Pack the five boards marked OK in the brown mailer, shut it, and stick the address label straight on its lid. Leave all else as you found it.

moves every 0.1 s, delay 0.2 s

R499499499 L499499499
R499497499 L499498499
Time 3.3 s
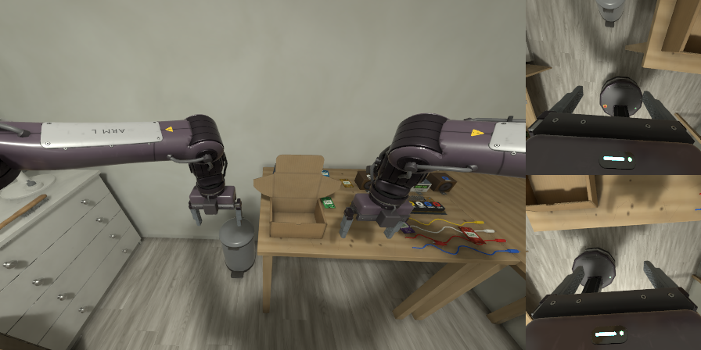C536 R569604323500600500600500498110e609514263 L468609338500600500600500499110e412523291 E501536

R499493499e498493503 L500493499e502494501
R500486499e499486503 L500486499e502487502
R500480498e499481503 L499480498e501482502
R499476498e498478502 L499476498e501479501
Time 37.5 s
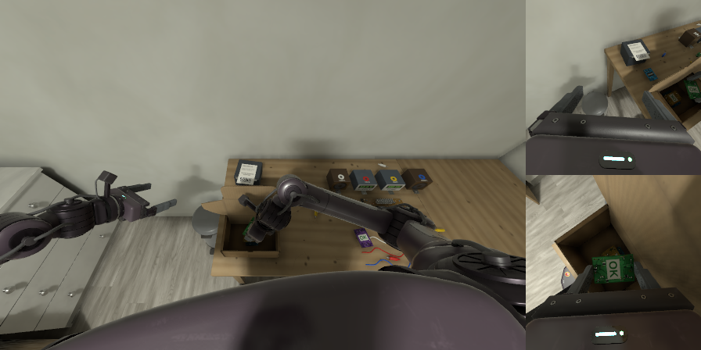C554 R491658307470594517549500587074e586605288 L418628325539564567587500450110e371548214 E490553

hold
hold
R500511500
R501523499
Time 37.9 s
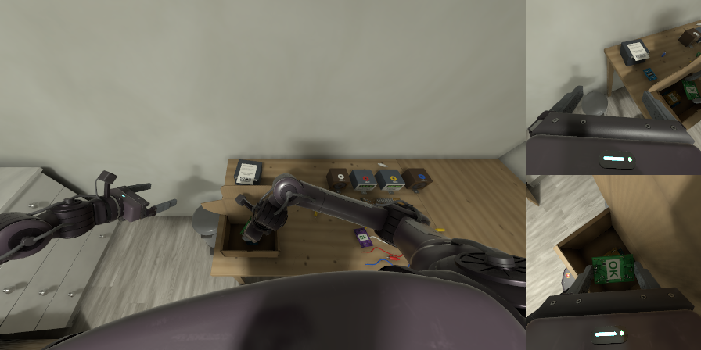C554 R490658307470594517549500587074e584605289 L418627325539564567587500450110e371548214 E490553

R503530498
R503531499
R503527499
R502521499
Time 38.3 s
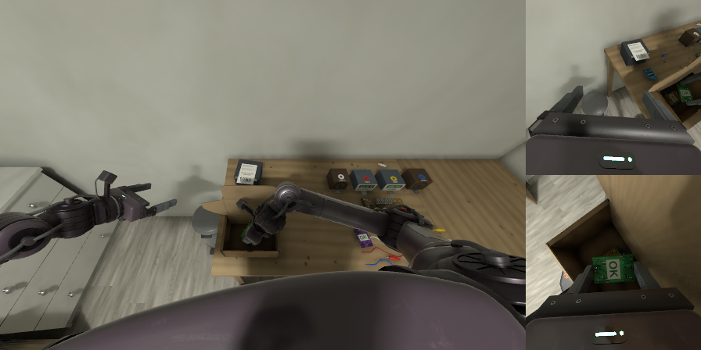C554 R490667307471594517549500587074e587606286 L418628325539564567587500450110e371548214 E490553

R501516500
R501512499500500500517
R501506499
hold
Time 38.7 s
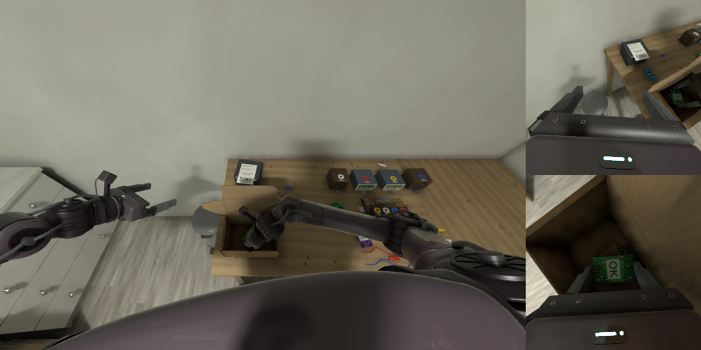C554 R491677307471594517549500587074e588607283 L418628325539564567587500450110e371548214 E490553

hold
hold
hold
R501496499500501501500
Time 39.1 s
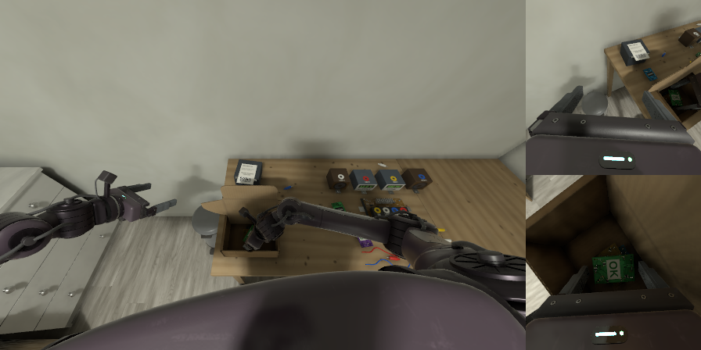C554 R491679307471594517549500587091e588607283 L418628325539564567587500450110e371548214 E490553

R504483499500503501500
R509469500500505500481
R521463501500507500500e511491502
R535464501501509500500
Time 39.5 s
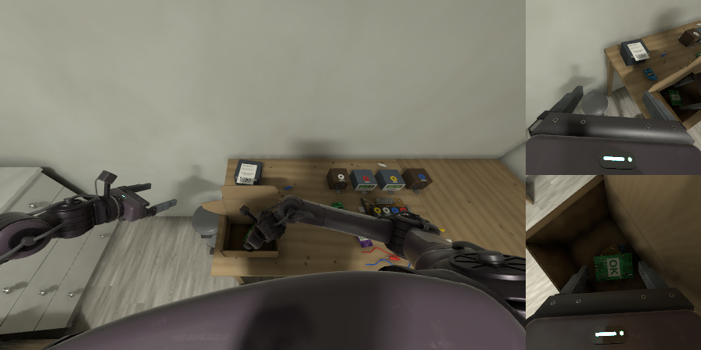C554 R492674307470594518552500585091e589607283 L418628325539564567587500450110e371548214 E490553

R545471501501511500500
R552480500500512500500
R555486500501512500500
R554490500501511500500
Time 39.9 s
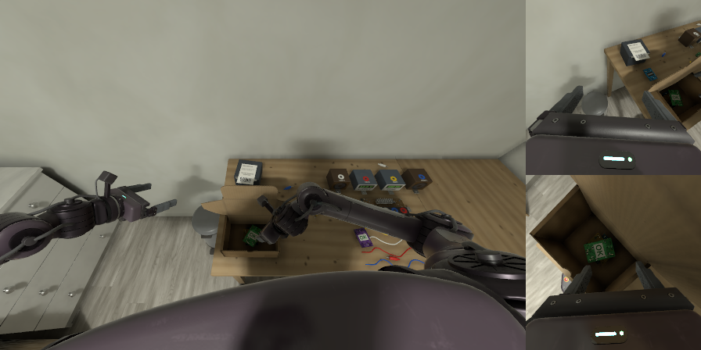C554 R507660308473594523564500577074e599601281 L418628325539564567587500450110e371548214 E490553

R554493500501510500500
R555495500501510500500
R555496500501510500500
R555497499500509500500
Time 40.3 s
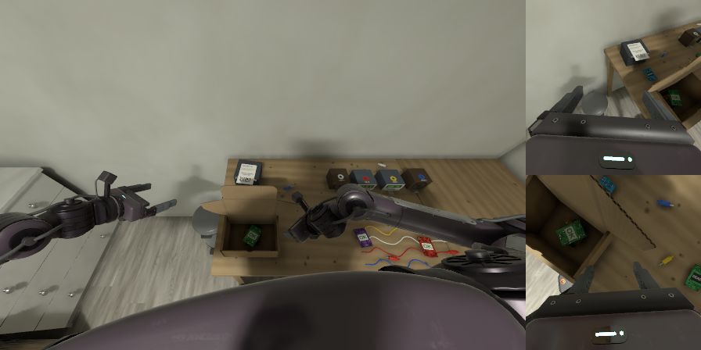C554 R531656308478593528576499565072e618583271 L418628325539564567587500450110e371548214 E490553

R556499498500509500500
R556501497500508500500
R555502496499508500500
R555503496499509500500
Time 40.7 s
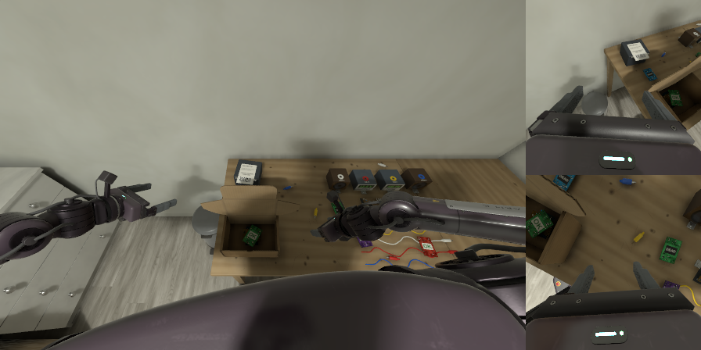C554 R556655308482593531585499553072e629553262 L418628325539564567587500450110e370548215 E490553

R555504495499508500500e494465492
R555505494499508500500
R555506495499508500500
R555507494499508500500
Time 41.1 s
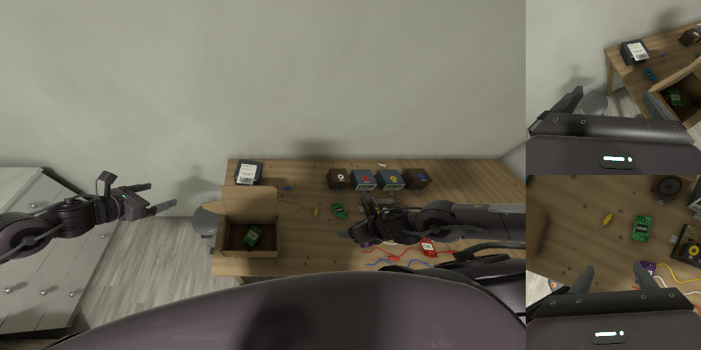C554 R577657306485594531590500544072e627531259 L418628325539564567587500450110e370548214 E490553

R554506494499509500500
R554506494499509499500
R554506494500510499500
R554507494501510500500
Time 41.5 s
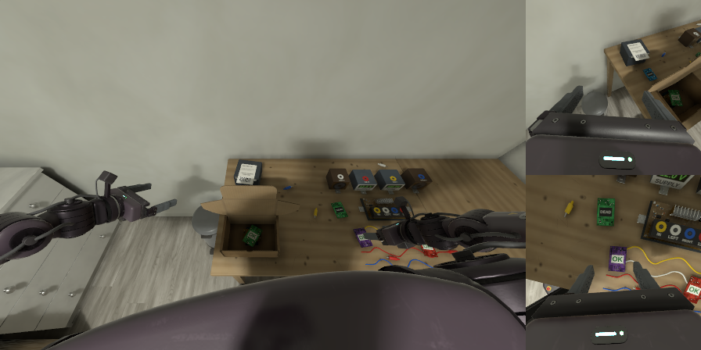C554 R605660304490594531595500530072e624524258 L418628325539564567587500450110e370548215 E490553

R554507493501510500500
R554507493500511500500
R553507494500512500500
R553508494501512500500
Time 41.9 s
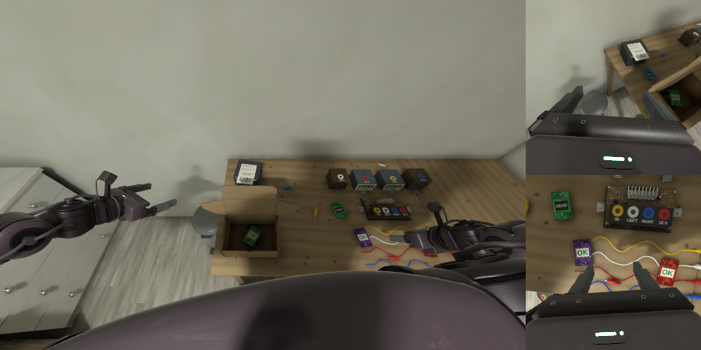C554 R629663301495594533599500515072e625525257 L418628325539564567587500450110e370548215 E490553

R553511494501512499500
R550514494501512499500
R538517495501510500500
R525518496500506500500
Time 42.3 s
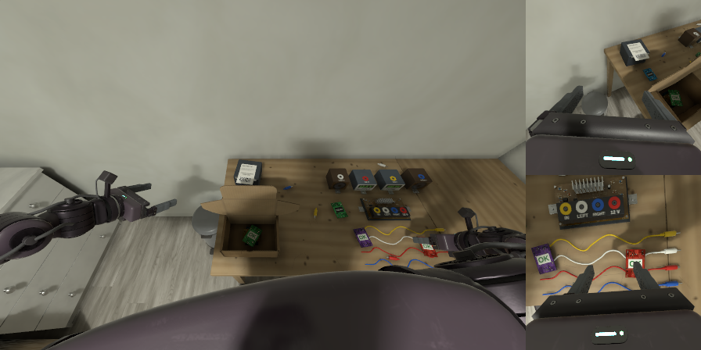C554 R653668299501594534600500496072e627531257 L417628325539564567587500450110e370549215 E490553

R512511498
hold
R499499498
hold
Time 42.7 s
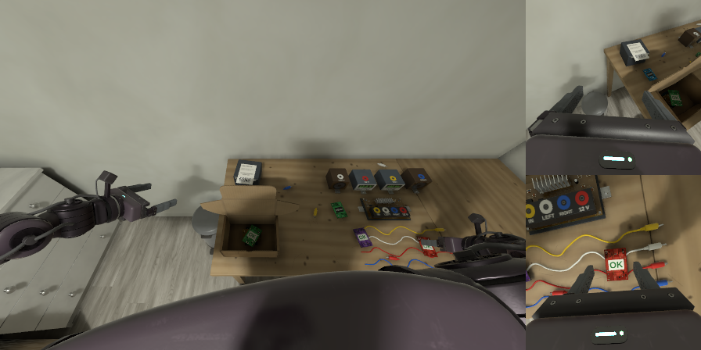C554 R662674299503594534599501488072e628541258 L417628325538564566587500450110e370549215 E490553

hold
hold
R499499499
R498498499
hold
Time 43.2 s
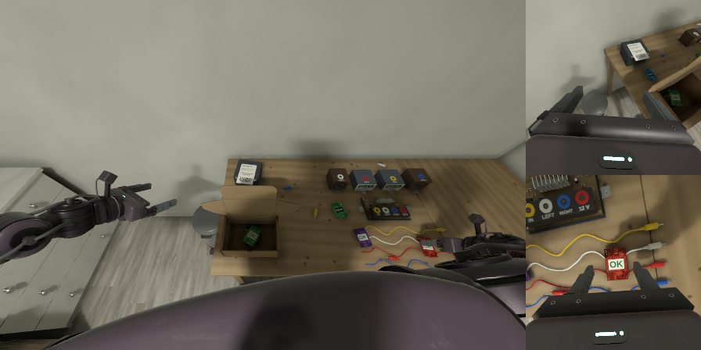C554 R662674298504594534599500489072e629541258 L417628325538564567587500450110e370549215 E490553

hold
hold
R503511499500499500500
R505523500500498500500
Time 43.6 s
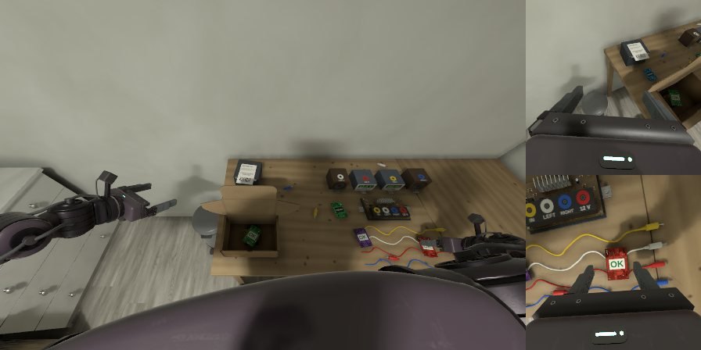C554 R662674298504594534599500489072e629540258 L417628325538564567587500450110e370549215 E490553

R503526500
R502521500
R500512499
hold
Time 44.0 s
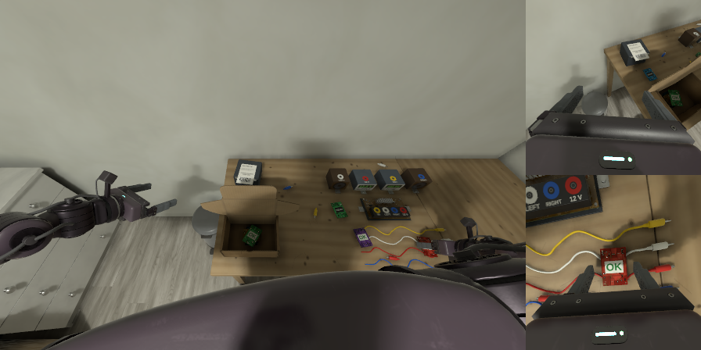C554 R663683299503594534600500490072e629549259 L417628325538564566587500450110e370549215 E490553

hold
R499498499500500500472
hold
hold
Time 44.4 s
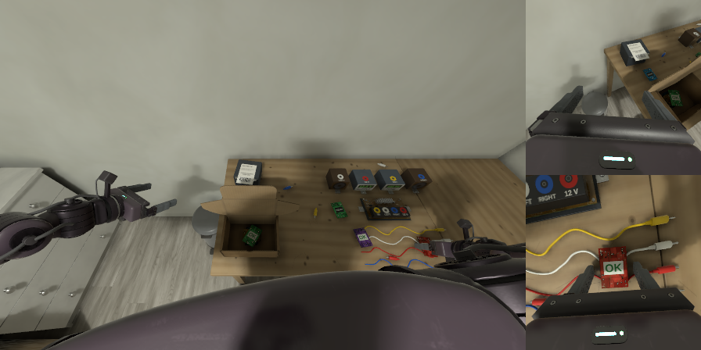C554 R664685299503594534600500490072e629552259 L417628325539564567587500450110e370549215 E490553

hold
hold
hold
hold
hold
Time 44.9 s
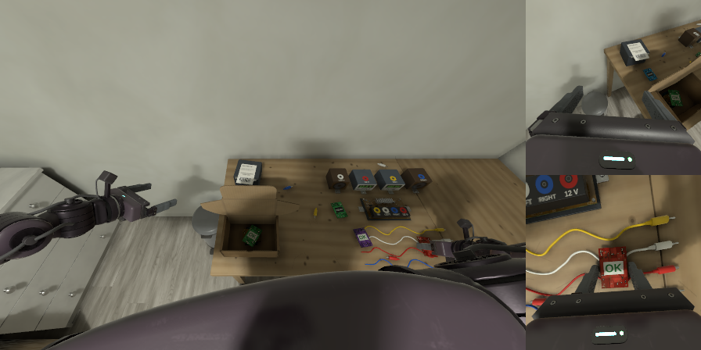C554 R663685299503594534600500490049e629552259 L417628325538564567587500450110e370549215 E490553

R499497499501500499493
R497483499501500499504
R493467498500500500500
R482459498500499501500
R468459499502499501500
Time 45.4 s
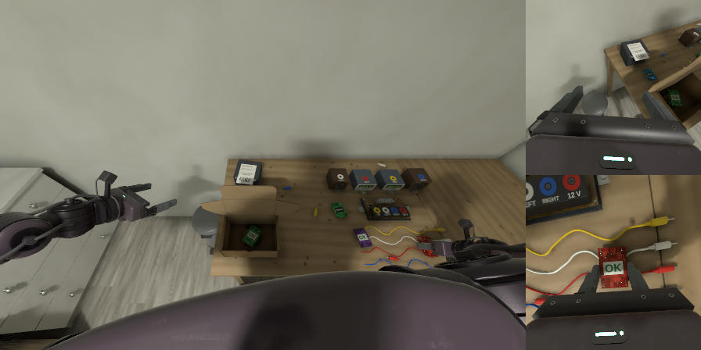C554 R663682298504594535600500490049e629549259 L417628325538564566587500450110e370549214 E490553

R457466500505499502500
R451475501507498504500
R447483501508498504500
R446487501508498504500
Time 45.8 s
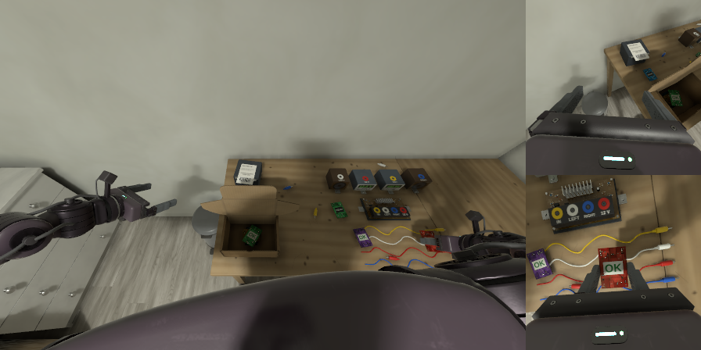C554 R651665299502593538600501491049e627530257 L417628325538564567587500450110e370549215 E490553

R445490500507498503500
R445492500506499503500
R444492501507499503500
R445492502507498503500
